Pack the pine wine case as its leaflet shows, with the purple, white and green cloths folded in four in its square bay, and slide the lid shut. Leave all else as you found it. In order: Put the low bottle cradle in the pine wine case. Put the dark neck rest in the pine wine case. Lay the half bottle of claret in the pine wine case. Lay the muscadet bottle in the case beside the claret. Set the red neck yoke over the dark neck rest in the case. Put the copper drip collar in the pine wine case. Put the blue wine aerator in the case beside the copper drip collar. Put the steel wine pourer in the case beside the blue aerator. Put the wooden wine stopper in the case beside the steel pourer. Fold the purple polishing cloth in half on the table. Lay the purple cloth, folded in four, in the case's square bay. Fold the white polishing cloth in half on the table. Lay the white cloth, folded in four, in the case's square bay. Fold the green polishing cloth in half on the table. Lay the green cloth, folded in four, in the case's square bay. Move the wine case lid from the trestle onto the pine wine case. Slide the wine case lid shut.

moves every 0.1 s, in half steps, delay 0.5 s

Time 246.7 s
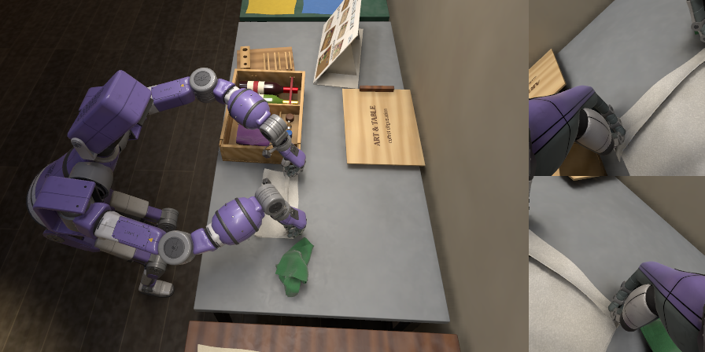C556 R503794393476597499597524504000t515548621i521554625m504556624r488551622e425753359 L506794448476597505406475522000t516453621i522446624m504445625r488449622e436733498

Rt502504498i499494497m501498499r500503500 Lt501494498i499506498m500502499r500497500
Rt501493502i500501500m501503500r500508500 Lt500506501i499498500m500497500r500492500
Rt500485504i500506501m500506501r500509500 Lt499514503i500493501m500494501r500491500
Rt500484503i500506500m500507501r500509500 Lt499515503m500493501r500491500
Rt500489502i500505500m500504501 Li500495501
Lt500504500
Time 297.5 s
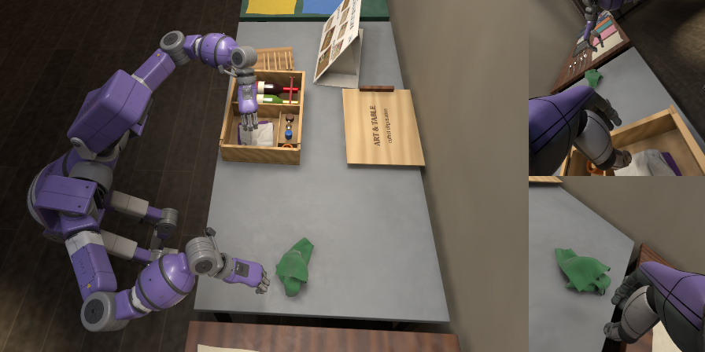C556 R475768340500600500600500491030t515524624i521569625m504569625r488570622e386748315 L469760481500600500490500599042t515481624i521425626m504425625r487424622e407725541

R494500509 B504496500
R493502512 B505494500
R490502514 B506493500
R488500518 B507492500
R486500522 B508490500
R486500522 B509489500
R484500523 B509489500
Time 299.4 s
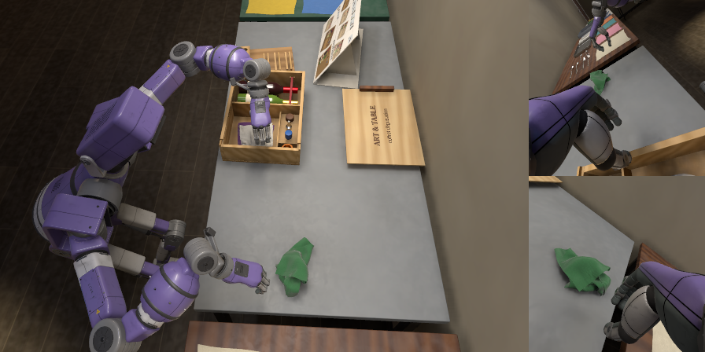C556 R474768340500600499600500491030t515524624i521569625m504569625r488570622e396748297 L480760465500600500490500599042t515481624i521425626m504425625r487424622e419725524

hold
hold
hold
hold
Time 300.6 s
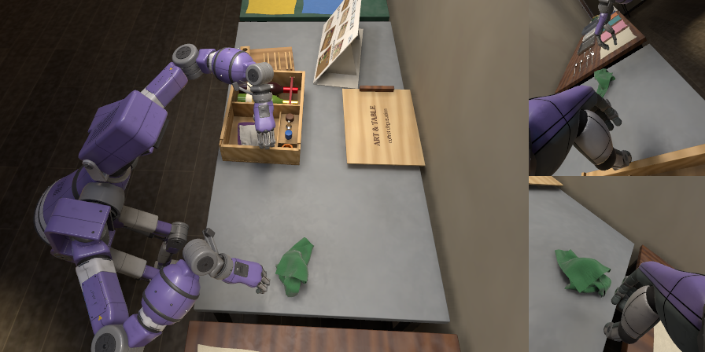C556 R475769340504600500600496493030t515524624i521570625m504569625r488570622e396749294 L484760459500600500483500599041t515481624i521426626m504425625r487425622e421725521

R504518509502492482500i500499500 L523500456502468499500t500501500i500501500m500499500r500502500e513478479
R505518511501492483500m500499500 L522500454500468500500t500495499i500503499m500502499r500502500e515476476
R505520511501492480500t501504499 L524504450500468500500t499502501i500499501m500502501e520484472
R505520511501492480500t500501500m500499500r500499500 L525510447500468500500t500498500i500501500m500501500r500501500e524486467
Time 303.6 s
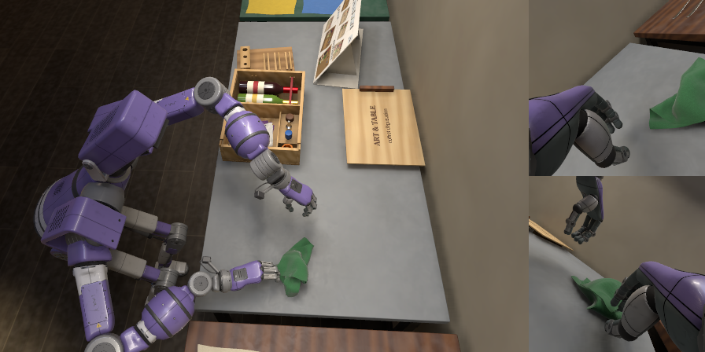C556 R490794354563576513575435516022t515528624i521565625m504566625r488566622e383768294 L511776399500600500404500527030t515475624i521431625m504430625r487430622e447716469

hold
hold
Rt500502500i500498500m500497500r500497500
R502500499t500503500i500499500m500499500r500495500
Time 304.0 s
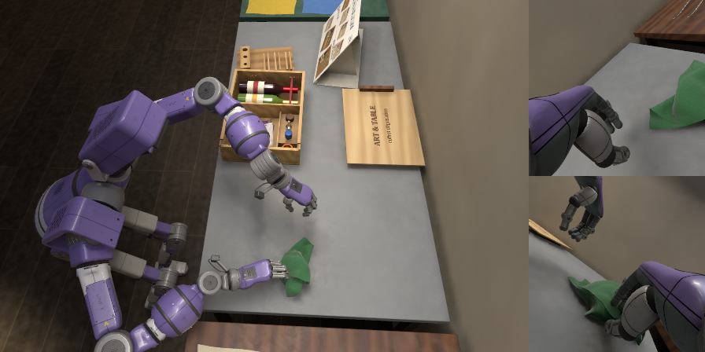C556 R495794355563576513575436516022t515528624i521565625m504566625r488566622e388771296 L511776399500600500404500527030t515475624i521431625m504430625r487430622e447716469

Rt501510498i500496499m500498499r500495500
Rt500501500i500501500m499500500r500499500
Rt500507498i500496499m500497499r500497500
Rt501512496i500493498m500495499
Rt501517494i500490497m500494498
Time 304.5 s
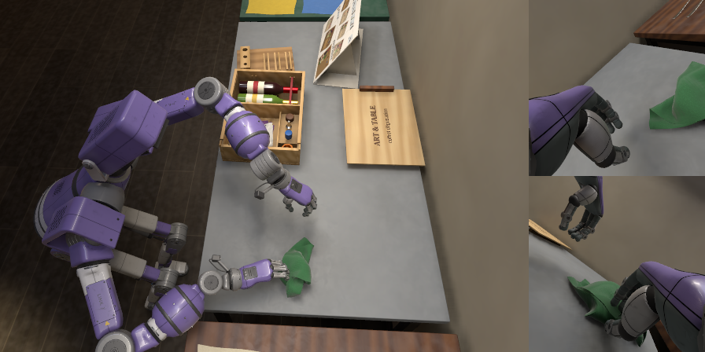C556 R494794355563576513575435516020t515529624i521565625m504564625r488565622e388771296 L511776399500600500404500527030t515475624i521431625m504430625r487430622e447716469

R501498502i499492498m500495499r500498500
Rt501508497i499494499r500498500
R503500501t501508497m500497500r500498500
Rt501509497i500493498r500498500
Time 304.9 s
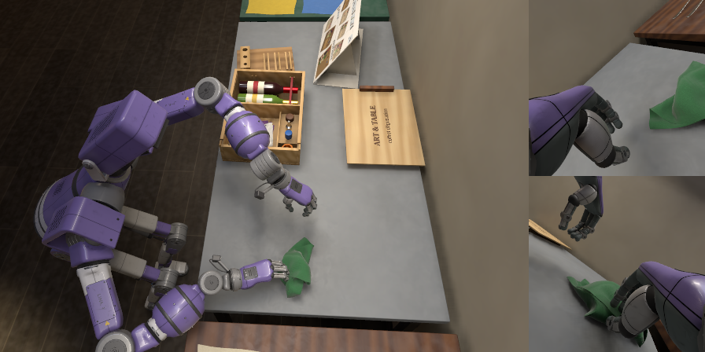C556 R495794355563576513575435516008t516538622i521560624m504561624r488560622e388771296 L511776399500600500404500527030t515475624i521431625m504430625r487430622e447716469

Rt501510496i500492497m500497499r500498500
R500498500t501511496i500491497m500496499r500497500
hold
hold
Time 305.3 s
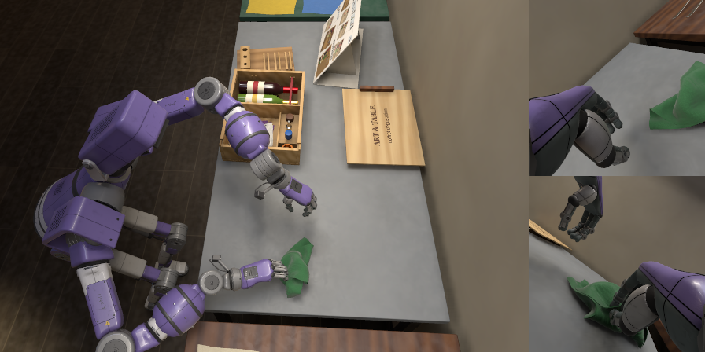C556 R495793355563576513575435516000t516544621i520557624m504557624r488558622e388771297 L511776399500600500404500527030t515475624i521431625m504430625r487430622e447716469

Rt501512495i500490497m501496499r500499500
Rr500499500
hold
Rt501513495i499490496m500496498r500499500
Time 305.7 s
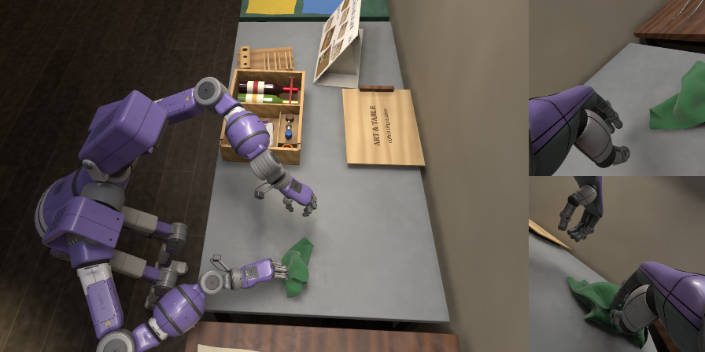C556 R495793355563576513575435516000t516544621i521557624m504555624r488554622e388771297 L511776399500600500404500527030t515475624i521431625m504430625r487430622e447716469

Rr500499500
hold
Ri499489496r500499500
Rt501513494
Rm500495498
hold
R502496499499500503500
R503488498e508480494
R504480495499500506500t501514494e510474493
R504472495498502508500e514472496
R507462493498502511500
R509456489497502514500r500499500
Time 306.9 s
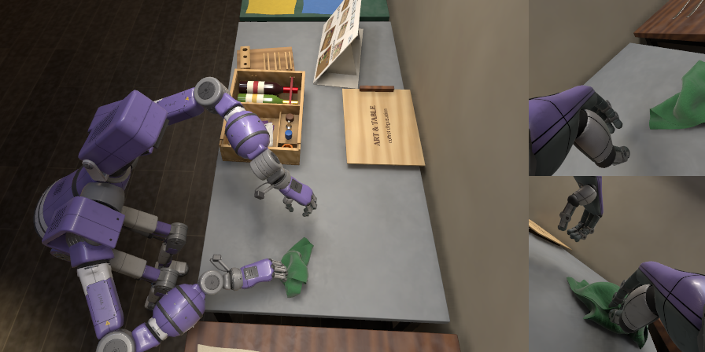C556 R495793355563577513575436516000t516544622i521557625m504554624r488552622e389770297 L511776399500600500404500527030t515475624i521431625m504430625r487430622e447716469

R509456489497504514500i499488496
R506462491499502513500
R504470495499502510500
R504478495497502507500
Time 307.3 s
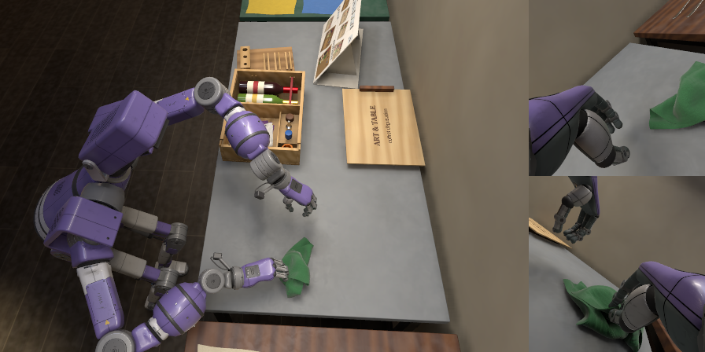C556 R496788354559580512578440516000t516544622i521557625m504554624r488552622e391764295 L511776399500600500404500527030t515475624i521431625m504430625r487430622e447716469

R503488498
hold
R500498500
hold
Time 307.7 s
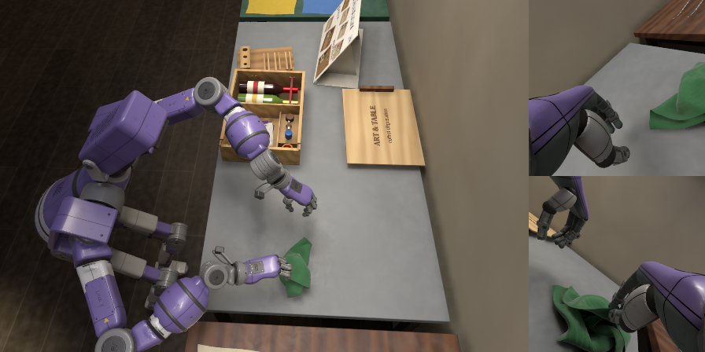C556 R497780352551585510584448515000t517544622i522557625m504554624r488551622e395758295 L511776399500600500404500527030t515475624i521431625m504430625r487430622e447716469

R500500500
hold
R503500498501500502500 L502502496
R508498497 L503506491500498500500r500501500
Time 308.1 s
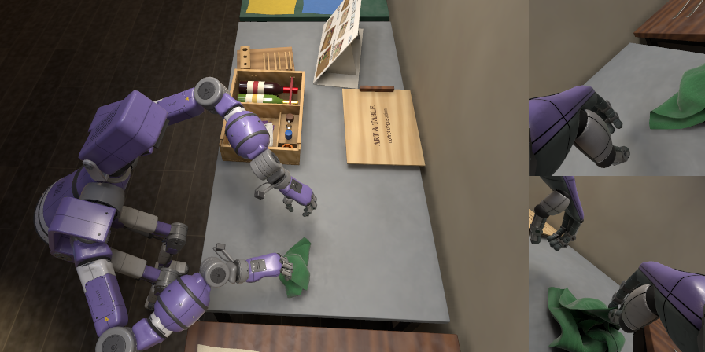C556 R498778351549587508585450515000t517544622i522556625m504554624r488551622e395757295 L511776399500600500404500527030t515475624i521431625m504430625r487430622e447716469

R512494497499502503500 L503512483499494498500m500501500
R516492494499504506500 L506518477501492497500
R520490494499504506500 L507522471502492499500t500497500i500502500
R524490493499504506500 L508526466500490500500t501493498i500504499m500502499e503512457
R528490491499504506500 L510530465499490498500t500498500i500501500m500501500e502512453
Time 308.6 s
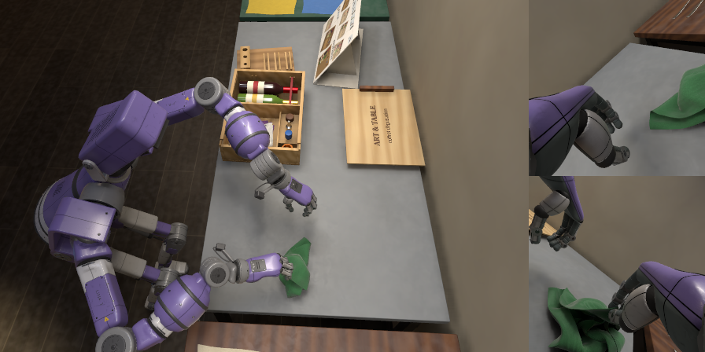C556 R498777351549587509585450515000t517544622i522556625m504554624r488551622e396757295 L511776399500600500404500527030t515475624i521431625m504430625r487430622e447716468

R528488488499504506500 L511534466499492498500t500502500
R525488491499504506500 L508536473499494498500
R522490493499504506500 L506534479t500503501
R517492496499504503500 L504526488
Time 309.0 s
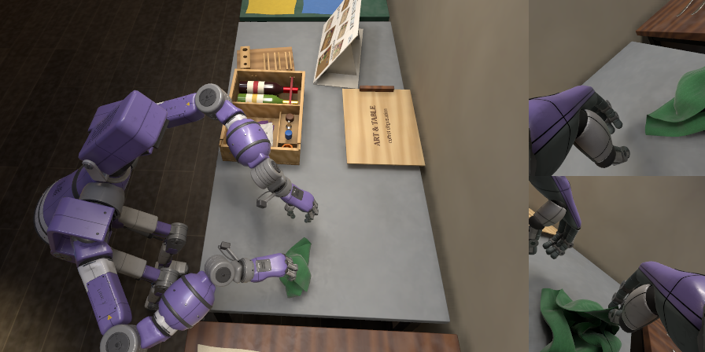C556 R503775350545589507588454513000t517544622i522556625m504554624r488551622e400756297 L513781392501600500402500520026t515473624i521432625m504431625r487431622e448719460

R512494497 L502520492
R508496497 L501512494
R504498499500500500500
L500500500
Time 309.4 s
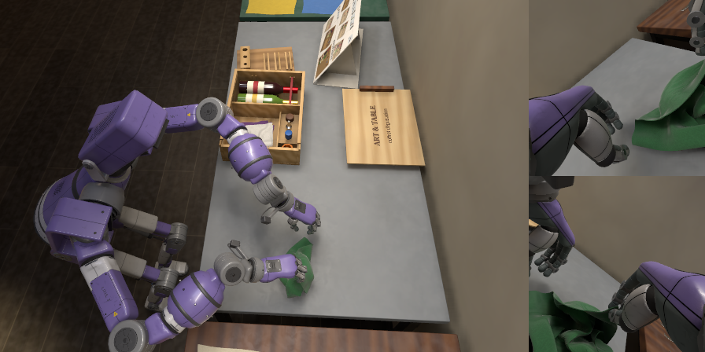C556 R508773348542591505590458511000t517544622i522556625m504554624r488551622e405754300 L515788386501600500401501516027t515474624i521432625m504432625r487431622e449724452

hold
hold
hold
hold
